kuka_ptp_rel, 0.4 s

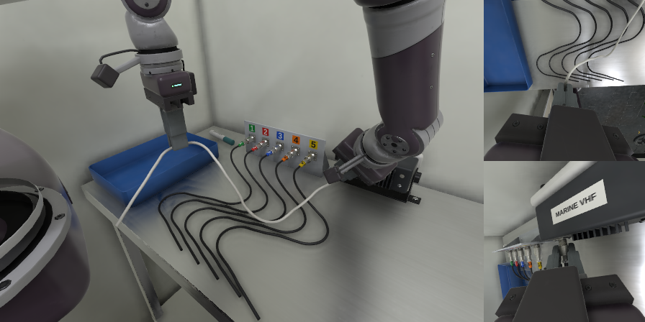R joints 23 68 5 81 -97 -38 96, 598 -268 58, 50 46 -73, -7 -83 -56, 17. L joints -38 25 15 109 0 31 19, 352 -36 182, 0 0 -100, -32 -95 0, 4. Torso joints 803. Base. Camera 90 -386 373, 68 54 -50, 59 -81 -6

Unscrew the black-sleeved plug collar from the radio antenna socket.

R: PTP_REL {A1 -14.84, A2 -18.62, A3 24.63, A4 -7.79, A5 19.97, A6 38.21, A7 -22.96}
R: GRIP(0.2)
L: PTP_REL {A1 -0.05, A2 0.85, A3 -1.70, A4 0.71, A5 -0.03, A6 0.20, A7 0.08}
L: GRIP(0.0)
SET_torso({t1 -1.6})
